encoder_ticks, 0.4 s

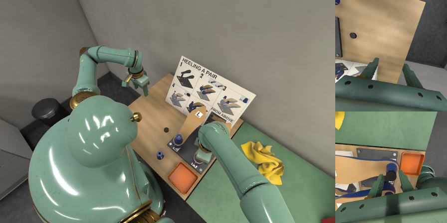R joints 150 29 -129 123 141 -72 148, 414 -134 969, 0 0 -100, -83 -55 -1, 41. L joints 95 76 -62 138 153 -133 -52, 350 306 980, 1 0 -100, -27 96 0, 66. Torso joints 228. Base. Camera 200 -222 1622, 27 45 -85, 85 -53 -1
3756,2379,580,3449,3651,1228,3733,41,3134,2918,1344,3622,3789,537,1454,66,228,0,0,2048

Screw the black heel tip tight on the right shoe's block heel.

3764,2370,569,3450,3649,1242,3777,40,3134,2919,1344,3621,3789,537,1453,66,228,0,0,2048
